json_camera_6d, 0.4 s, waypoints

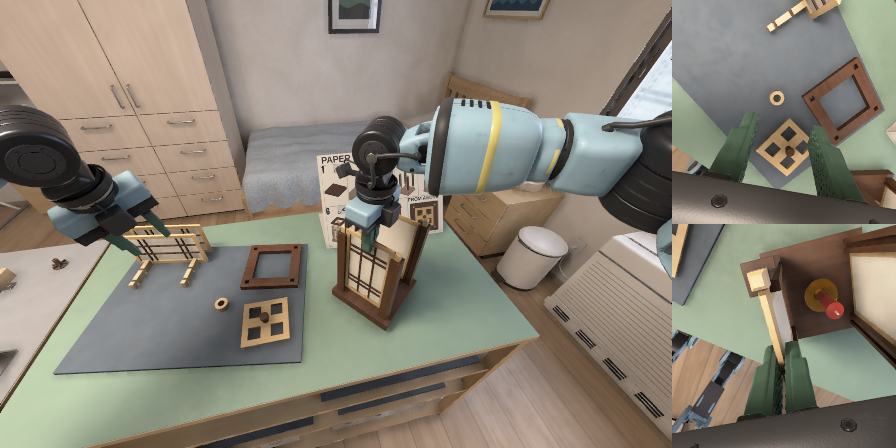R 68 40 504, 1 75 66, 62 -52 59, 5. L -343 28 451, 0 55 83, 69 -60 40, 44. Base. Camera 607, 0 -75 -66
{"right": {"position": [0.068, 0.040, 0.504], "rotation": [-0.782, -0.405, 0.474, 0.624, -0.518, 0.585], "gripper": 0.005}, "left": {"position": [-0.343, 0.028, 0.451], "rotation": [-0.723, -0.576, 0.382, 0.691, -0.603, 0.399], "gripper": 0.044}, "base": [0.000, 0.000, 0.000]}

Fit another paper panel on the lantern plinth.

{"right": {"position": [0.068, 0.055, 0.517], "rotation": [-0.786, -0.400, 0.470, 0.618, -0.521, 0.589], "gripper": 0.000}, "left": {"position": [-0.343, 0.029, 0.452], "rotation": [-0.723, -0.576, 0.382, 0.691, -0.603, 0.398], "gripper": 0.044}, "base": [0.000, 0.000, 0.000]}
